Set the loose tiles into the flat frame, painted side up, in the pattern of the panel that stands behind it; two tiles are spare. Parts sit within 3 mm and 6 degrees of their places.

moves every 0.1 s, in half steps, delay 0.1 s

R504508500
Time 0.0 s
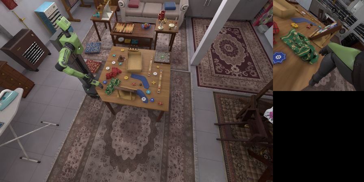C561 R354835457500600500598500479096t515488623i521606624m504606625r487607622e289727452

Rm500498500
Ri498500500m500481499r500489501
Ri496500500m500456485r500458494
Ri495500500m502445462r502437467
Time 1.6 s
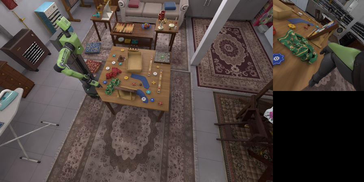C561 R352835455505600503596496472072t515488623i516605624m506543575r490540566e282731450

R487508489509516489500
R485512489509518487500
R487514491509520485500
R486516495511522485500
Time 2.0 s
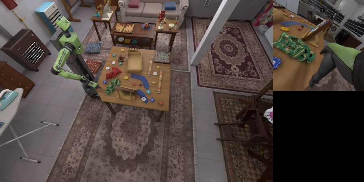C561 R349835452514599508592490461072t515488623i516605624m506543575r490540566e272736448

R486516499513522485500
R488518503515524483500
R489522507515524483500
R493524513517524483500
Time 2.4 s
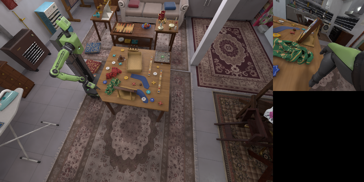C561 R346838453529595515580484443072t515488623i516605624m506543575r490540566e253754449

R496524520517524483500
R500524526517522483500
R506524531519522483500
R509524535519522483500
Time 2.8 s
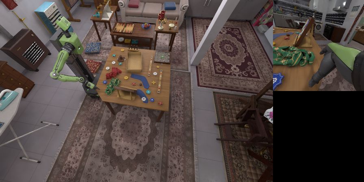C561 R346842458543588521567484428072t515488623i516605624m506543575r490540566e242773457

R513522537519520483500
R517518539521518486500
R519516542521516486500
R521514542519514487500
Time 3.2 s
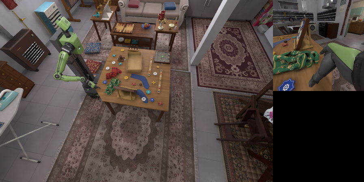C561 R349845467556578527555489417072t515488623i516605624m506543575r490540566e237792469

R523510542517512489500
R521508540517512489500
R521506536515510491500
R518504531513508493500
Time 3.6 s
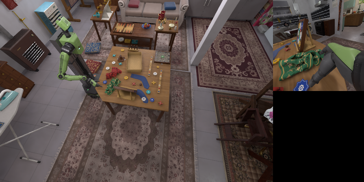C561 R354847475565570531547495412072t515488623i516605624m506543575r490540566e238805480

R516502527511506493500
R512502521508504495500
R509502515506504496500
R503502508
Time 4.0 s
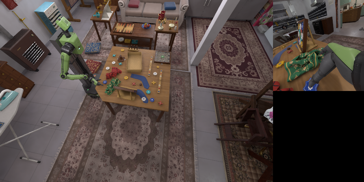C561 R357846480568565532543499410072t515488623i516605624m506543575r490540566e239810486

R500502504
hold
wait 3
R500504500
R500506502
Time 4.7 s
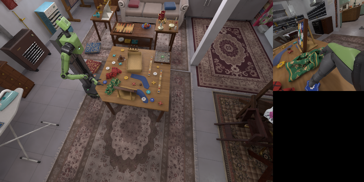C561 R357846480569565532543500410072t515488623i516605624m506543575r490540566e239811487

R500504502
hold
hold
R491512513500498502500t500503501i500497501
R480520527498494506500t500505501i500496501
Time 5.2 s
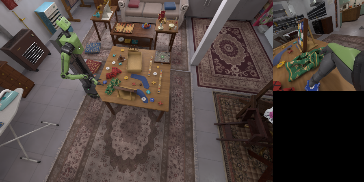C561 R357847481569565533543500410072t515488623i516605624m506543575r490540566e239812488

R473526536497492508500i500496501
R471530540495492510500t500505501i500495501
R479530535495494508500t500508502i500491502m500500499r500500499
R488528523498496506500t500502500i500498500r501500500
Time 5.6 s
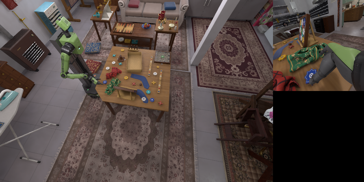C561 R351852488563570534547500412063t515494624i516599625m506543575r490540566e235814495

R495518512t500507501i500493501m500500499r500500499
Rt500513501i500488501m500500497r500500497
Rt500498499i500503499m500500501r500500501
Rm500500501
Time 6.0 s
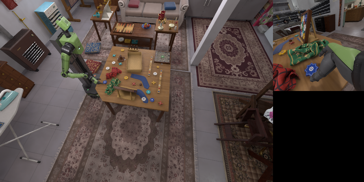C561 R351855490561571534548500412046t515505626i516588627m506544572r490540564e235815497

R502504502t500496499i500503499r500500502
R517516509498500500500t500502500
R535530519t500504500
R540542523t500503500i500496500
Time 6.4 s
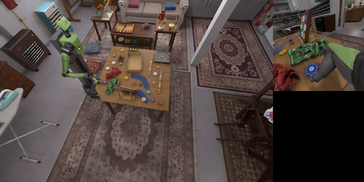C561 R353857491562571534548500412053t515500625i516592626m506543574r490540566e239819503

R537546521t500503500
R521540514502500500500t500503500i500497500
R508530507t499503500i499496500
R502518502t500503500
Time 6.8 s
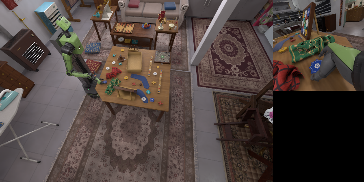C561 R359865495562571534548500412048t515503625i516589626m506543574r490540566e244824510

R500510500t500503500i500497500
R500506500t500503500i500497500
R500504500t500503500i500497500
Rt500503500i500497500
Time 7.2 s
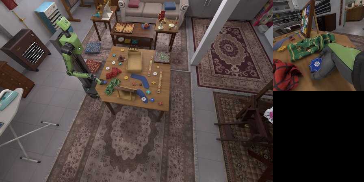C561 R359867495562571534548500412043t515507625i515585626m506543574r490540566e245824511

Rt500503500i500496500
Rt500503500i500496500
Rt500503500i500496500
Rt500503500i500495500
Rt500499500i500499500
Rt500505499i500494499r500500499
Rt501512499i501488498m500500497r500500497
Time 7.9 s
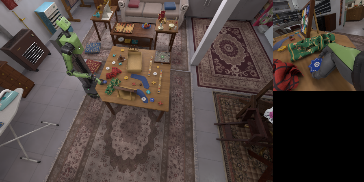C561 R359867495562571534548500412036t515511625i515579626m506543574r490540566e245825511

Rt501518498i502483497
Rm500500497r500500497
R500500500t501519498i502482497m500500497r500500497
R500492500m501500497
R500478500m501500497r500500497
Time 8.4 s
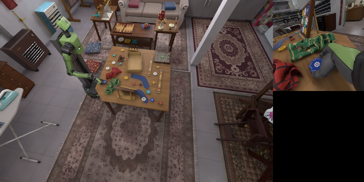C561 R359867495562571534548500412033t515513624i515577625m506544570r490540562e245824511

R494456500500500498500m500500497r500500497
R488438495502502494500
R479422490503502492500m500500497r500501497
R471414486503500490500
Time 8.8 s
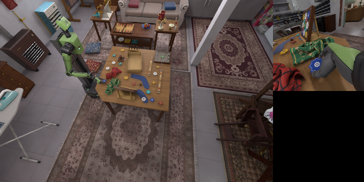C561 R358858494563570534547500412033t514513624i515577625m506544567r490540559e242822507

R471420486505498492500
R479438488504498494500t502518498m500501498r500501499
R488466495504498496500
hold
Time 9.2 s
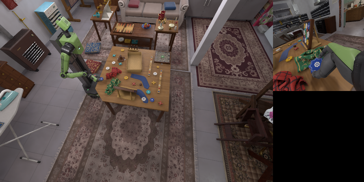C561 R353840491567565537548500413033t515513625i515577625m507544564r490542556e235809488

hold
hold
hold
B500500496
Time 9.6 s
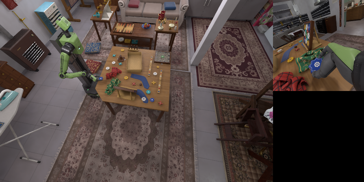C561 R353839491567564538549500413033t515513625i515577625m507545563r490542556e234809488

B500500489
B500500479
B501500471
B501500463
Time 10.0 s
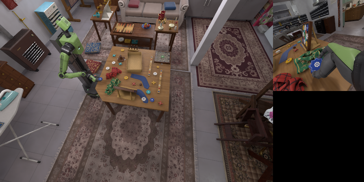C561 R349839488568564535545500411033t515513625i515577625m507545563r490542556e230809489

R500502498t503518498i501482497r500501500 B501500457
B500500450
B501500443
B501500437
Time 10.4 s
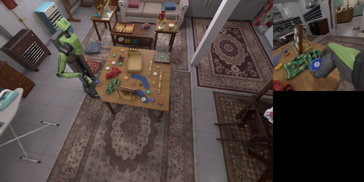C561 R336839476572564525533500405033t516513625i515577625m507545563r490543556e217809494

B501500432
R500502500 B501500428
B501500424
B501500420
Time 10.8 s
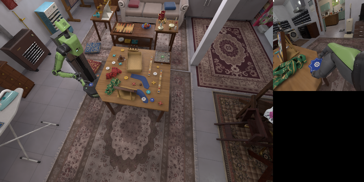C561 R317839464576564512515500401033t516513625i514577625m507545563r490543556e205809502

Rt500518497 B501500418
B502500416
B502500416
B502500416
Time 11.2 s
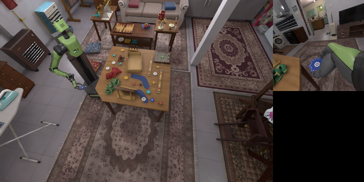C561 R285839453576564491488500401033t515513624i514577625m507545563r490543556e185809522

B501500417
B501500419
B501500422
B501500425
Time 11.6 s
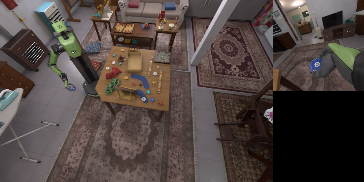C561 R254839450572564473464500407033t515513624i514577625m507545563r490543556e175809541

B501500429
B501500435
B501500441
B501500447
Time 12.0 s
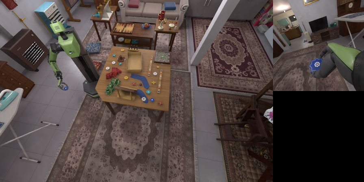C561 R228839454564564458445500416033t515513624i514577625m507545563r490543556e169809559

B501500453
B501500460
R502502500 B501500468
B500500476
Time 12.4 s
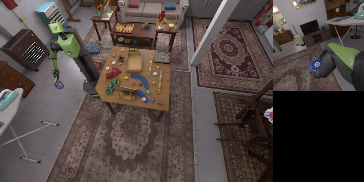C561 R212839460558564450435500424033t515513624i514577625m507545563r490543556e168809570

B500500484
R502500500 B500500492
R502502500 B503500497
B510500498
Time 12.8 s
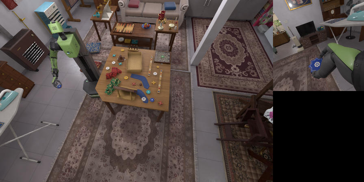C561 R208839462556564448432500427033t515513624i514577625m507545563r490543556e168809573

B519500496
B528500493
B537500490
B545499487
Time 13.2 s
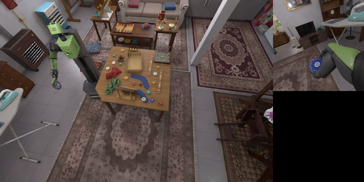C561 R207839454555564447431500428033t515513624i514577625m507545563r490543556e170809563

B551499485
B557499486
B562499486
B566499483
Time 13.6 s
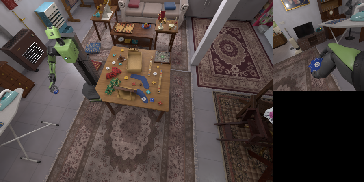C561 R204839436553564445428500431033t515513624i514577625m507545563r490543556e171809549

B569499482
B570499482
B570499482
B570499482
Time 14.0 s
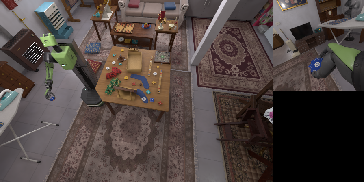C561 R199839410550564442424500435033t515513624i514577625m507545563r490543556e172809525

B568499482
B565499483
B560499485
Rt500518498i503481497 B555499486
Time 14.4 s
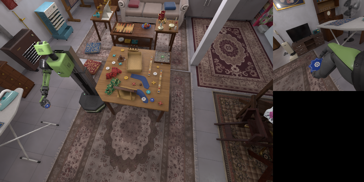C561 R193839384547564440421500439033t515513624i514577625m507545563r490543556e171809501

B548499488
B541499490
B533500492
B525500494
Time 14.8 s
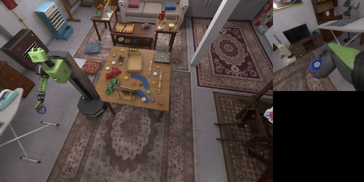C561 R187839364545564438418500442033t513513624i516577626m507545563r490543556e170809480

B516500496
hold
B503500502
Rt503518498i501482497 B507500507
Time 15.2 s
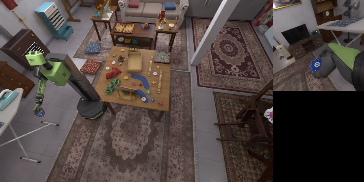C561 R185839359544564437418500443033t513513624i516577626m507545563r490543556e170809476

B514500514
R500504494 B520500521
B525500527
R502502500 B531501533
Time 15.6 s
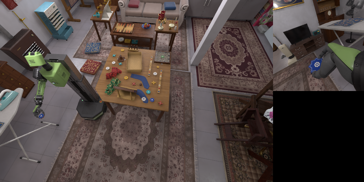C561 R189839350547564439421500439033t514512624i515577626m507545563r490543556e168809463

B536501539
B541501543
R502504496 B546502547
B551502553
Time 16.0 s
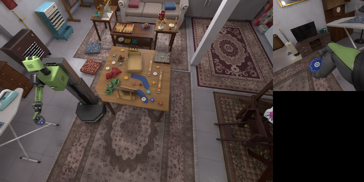C561 R202839326553564445428500430033t514512624i515577626m507545563r490543556e168809434

B555503556
B558503560
B562504564
B566504566
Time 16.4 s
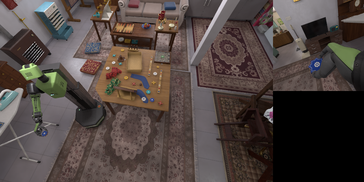C561 R225839293562564455441500419033t514512624i515577626m507545563r490543556e173809393

B568504569
B570505571
B572505574
B573505573
